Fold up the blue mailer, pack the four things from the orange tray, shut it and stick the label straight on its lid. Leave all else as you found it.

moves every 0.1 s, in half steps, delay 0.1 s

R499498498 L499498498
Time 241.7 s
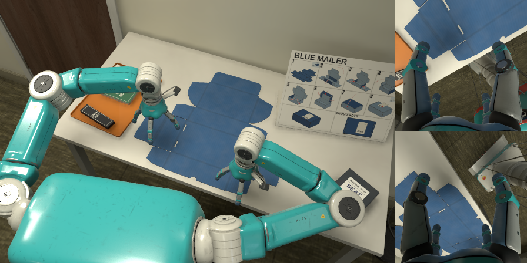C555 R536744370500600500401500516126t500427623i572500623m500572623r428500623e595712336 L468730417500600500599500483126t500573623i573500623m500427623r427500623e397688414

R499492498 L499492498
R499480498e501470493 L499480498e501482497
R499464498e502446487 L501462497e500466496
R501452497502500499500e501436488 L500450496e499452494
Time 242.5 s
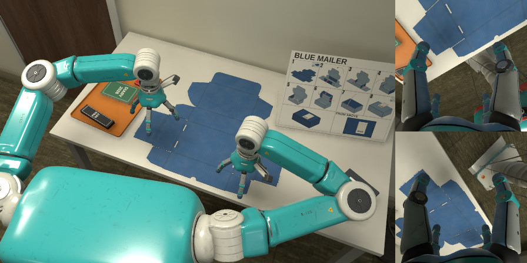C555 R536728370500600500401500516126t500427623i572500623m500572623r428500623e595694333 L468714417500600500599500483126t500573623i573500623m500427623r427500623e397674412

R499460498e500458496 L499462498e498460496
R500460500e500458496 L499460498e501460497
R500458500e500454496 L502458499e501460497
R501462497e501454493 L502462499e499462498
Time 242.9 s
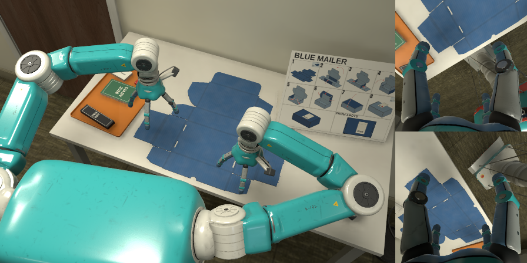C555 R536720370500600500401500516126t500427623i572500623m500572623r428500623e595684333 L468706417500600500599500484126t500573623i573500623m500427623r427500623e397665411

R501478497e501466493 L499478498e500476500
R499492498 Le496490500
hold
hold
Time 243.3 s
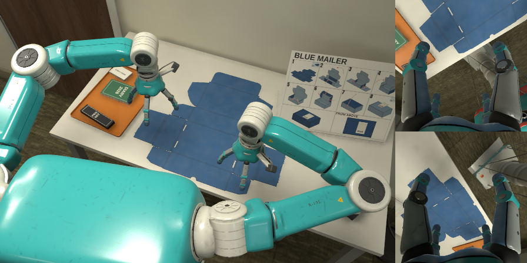C555 R536718370500600500401500516126t500427623i572500623m500572623r428500623e595680332 L468704417500600500599500484126t500573623i573500623m500427623r427500623e397661412

hold
hold
B500500499
B500500494
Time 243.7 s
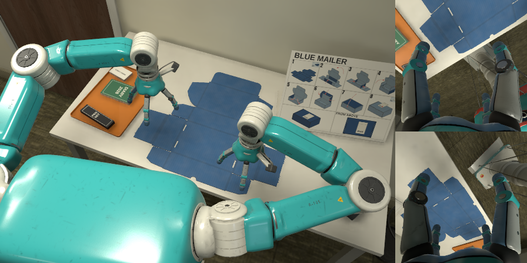C555 R536718370500600500401500516126t500427623i572500623m500572623r428500623e595680332 L468704417500600500599500483126t500573623i573500623m500427623r427500623e397661411

B500500487
B501500478
B501499471
R501498497 B501498465
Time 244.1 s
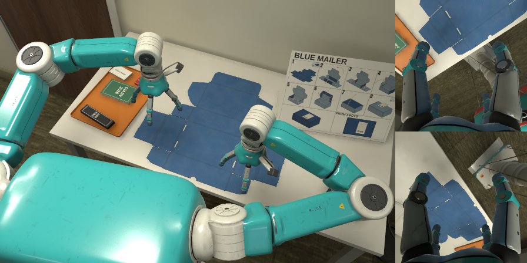C555 R538718366500600500402500521126t500427623i572500623m500572623r428500623e595679324 L473704417500600500598500478126t500573623i573500623m500427623r427500623e402661415

L502498499 B501497458
B501496452
B501494447
R500498497 B501493444
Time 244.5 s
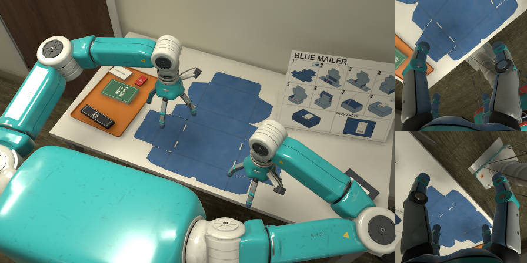C555 R543718354500600500406500535126t500427623i572500623m500572623r428500623e594679304 L486704413500600500594500465126t500573623i573500623m500427623r427500623e415661421

B501491438
L501498499 B502489434
B502487430
B502484430
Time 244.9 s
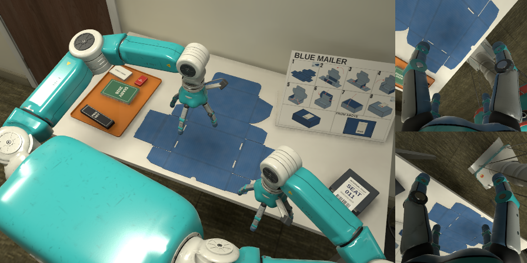C555 R547718335500600500415500553126t500427623i572500623m500572623r428500623e587679276 L504704405500600500584500446126t500573623i573500623m500427623r427500623e436661427

R500496500 L500496500 B502482427
B503479426
R501498498 B504476423
B505474420
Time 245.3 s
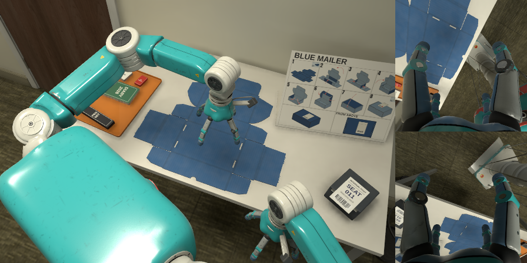C555 R548718313500600500430500572126t500427623i572500623m500572623r428500623e572679246 L522704391500600500569500428126t500573623i573500623m500427623r427500623e461661429

L499498497 B506471423
B506469427
B507466432
B507464438
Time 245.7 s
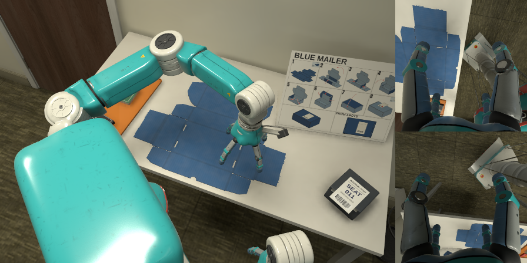C555 R542718287500600500455500589126t500427623i572500623m500572623r428500623e548679219 L540704369500600500545500411126t500573623i573500623m500427623r427500623e490661424

B507461441
B506459444
B505457448
B505454454
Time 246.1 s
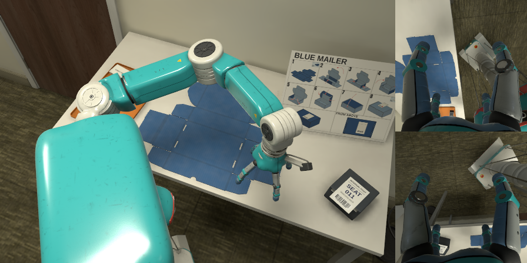C555 R533718270500600500476500597126t500427623i572500623m500572623r428500623e524679202 L550704351500600500524500403126t500573623i573500623m500427623r427500623e514661415

B504452458
R502498500 B504450462
B503448468
B502446474
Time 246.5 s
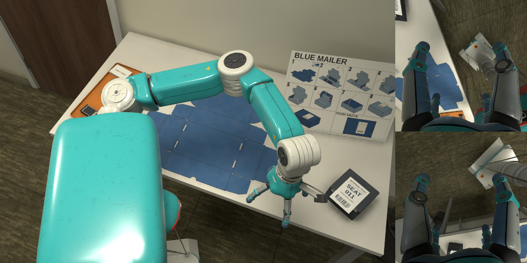C555 R526718259500600500492500600126t500427623i572500623m500572623r428500623e504679193 L556704336500600500507500400126t500573623i573500623m500427623r427500623e532661405

B501445480
B501443486
L501498502 B500442492
R500498500 B499441500
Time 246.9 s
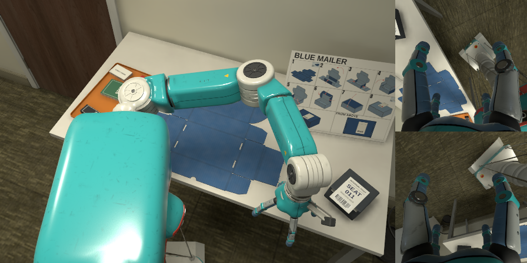C555 R522718254500600500500500600126t500427623i572500623m500572623r428500623e493679189 L558704328500600500499500400126t500573623i573500623m500427623r427500623e541661397

B498440503
L496496501 B499440503
B506440503
B520440513
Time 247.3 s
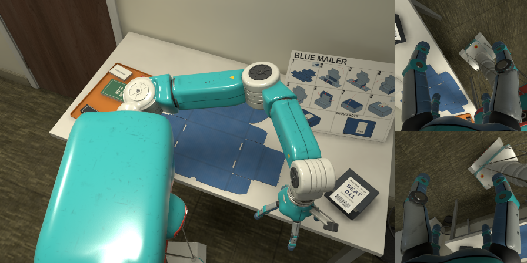C555 R522718252501600500503500600126t500427623i572500623m500572623r428500623e491679188 L560703325500600500496500400126t500573623i573500623m500427623r427500623e545661395

R509500501501500502500 B533441519
B541442521
B539442522
R494496500 L494496500 B530443523
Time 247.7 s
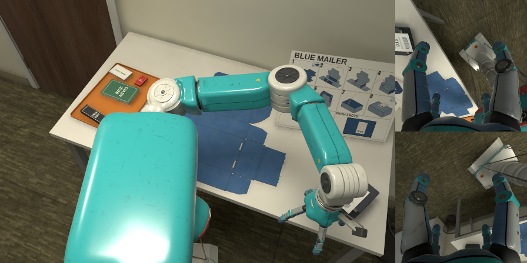C555 R540718251499600500504500600126t500427623i572500623m500572623r428500623e507679188 L578705324499600500496500400126t500573623i573500623m500427623r427500623e562661394

B515443524
B503443528
B498443535
B496445526
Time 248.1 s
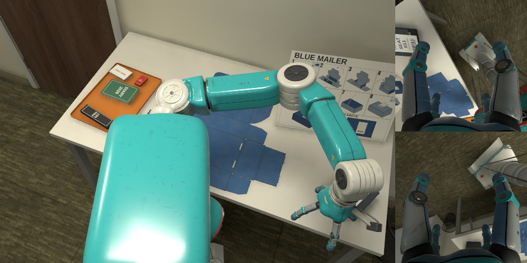C555 R548718256500600500496500600126t500427623i572500623m500572623r428500623e523679190 L581704332500600500504500400126t500573623i573500623m500427623r427500623e561661400

B496447515
L496496495 B497447527
B498447549
R499496506 L500496508 B497449557
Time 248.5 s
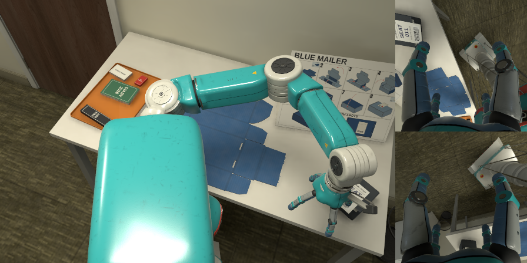C555 R556718264500600500484500599126t500427623i572500623m500572623r428500623e535679194 L579704344500600500516500401126t500573623i573500623m500427623r427500623e553661407

B496451557
L498498498 B497454554
R498498498 B498457556
B498459570
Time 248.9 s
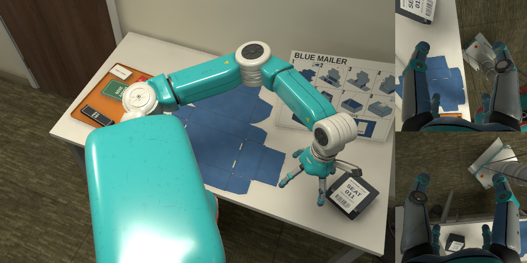C555 R567718279500600500465500594126t500427623i572500623m500572623r428500623e559679206 L573704361500600500535500406126t500573623i573500623m500427623r427500623e536661418

B498460579
B498463573
B499467566
B501470570
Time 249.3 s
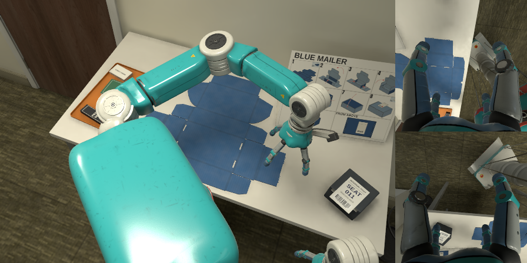C555 R574718298500600500444500583126t500427623i572500623m500572623r428500623e585680226 L562704379500600500555500417126t500573623i573500623m500427623r427500623e512661427

B502471575
R499498504 L499498504 B502473577
B501476570
B502479559
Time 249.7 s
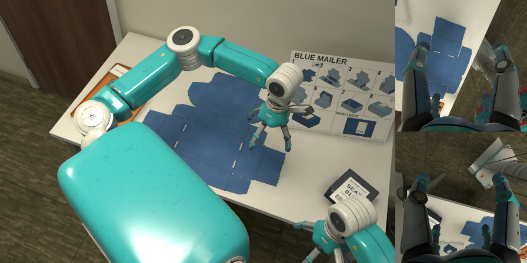C555 R578718317500600500429500571126t500427623i572500623m500572623r428500623e604680251 L550704394500600500571500429126t500573623i573500623m500427623r427500623e489661431

B503481552
B503482548
B503484542
B504485530
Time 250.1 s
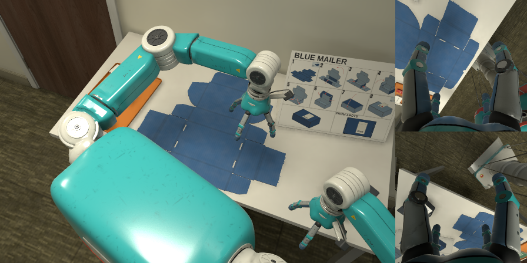C555 R578718330500600500420500560126t500427623i572500623m500572623r428500623e614680268 L539704403500600500580500440126t500573623i573500623m500427623r427500623e475661430

R499498497 L501498498 B504487521
B504487515
R496496495 L498496496
hold
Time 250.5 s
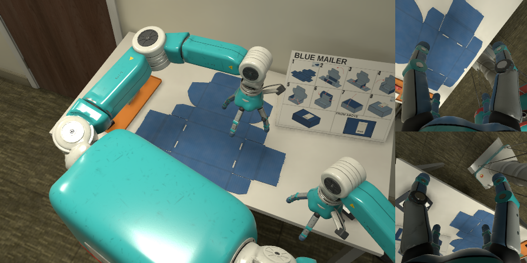C555 R578718333500600500418500557126t500427623i572500623m500572623r428500623e616680272 L538704405500600500582500443126t500573623i573500623m500427623r427500623e471661430

R500498497
hold
hold
hold
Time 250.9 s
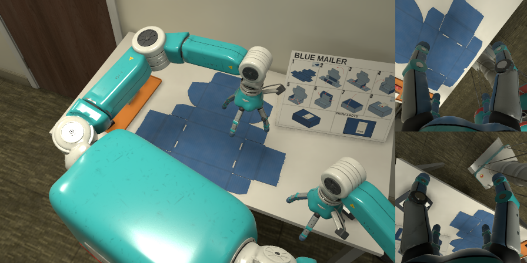C555 R579718333500600500418500557126t500427623i572500623m500572623r428500623e616680273 L538704405500600500582500443126t500573623i573500623m500427623r427500623e471661430

hold
hold
hold
B500500500 E503500
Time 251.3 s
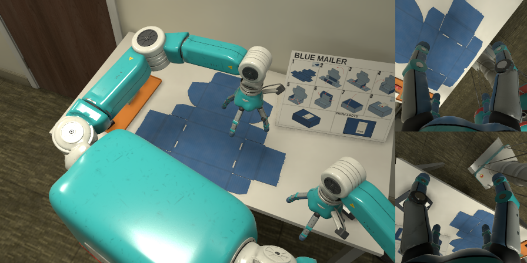C555 R579718333500600500418500557126t500427623i572500623m500572623r428500623e616680273 L538704405500600500582500443126t500573623i573500623m500427623r427500623e471661430

E521503
E551506
E584510
E607513
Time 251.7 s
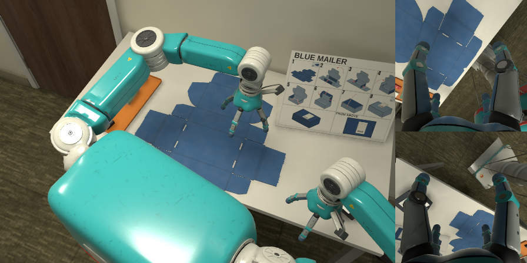C555 R579718333500600500418500557126t500427623i572500623m500572623r428500623e616680273 L537704405500600500582500443126t500573623i573500623m500427623r427500623e471661430

E611514
L499496496 E596512
R498498497 E564508
hold
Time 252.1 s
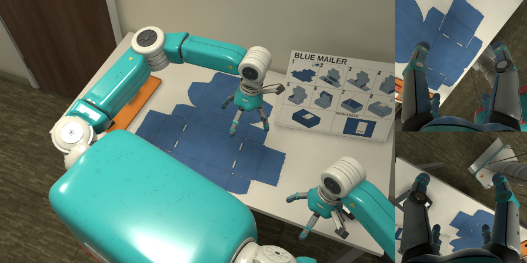C555 R579718333500600500418500557126t500427623i572500623m500572623r428500623e616680273 L538704405500600500582500443126t500573623i573500623m500427623r427500623e471661430

hold
hold
hold
hold
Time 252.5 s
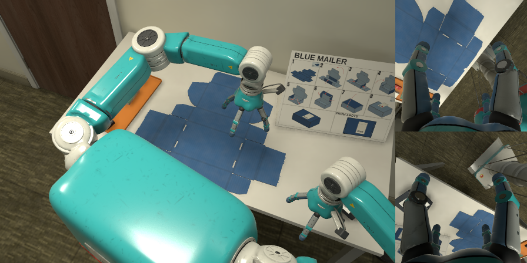C555 R579718333500600500418500557126t500427623i572500623m500572623r428500623e616679273 L538704405500600500582500443126t500573623i573500623m500427623r427500623e471661430

hold
hold
hold
L498500494496500499500
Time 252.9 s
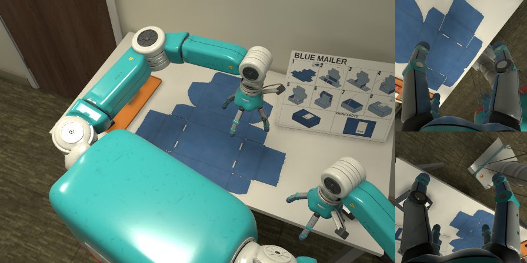C555 R579718333500600500418500557126t500427623i572500623m500572623r428500623e616679273 L538704405500600500582500443126t500573623i573500623m500427623r427500623e471661430

L497502490489498499500
L496504487483498499500e492510509
R500496500 L495504485477496499500e489512512
L496504478470496498500e489514512
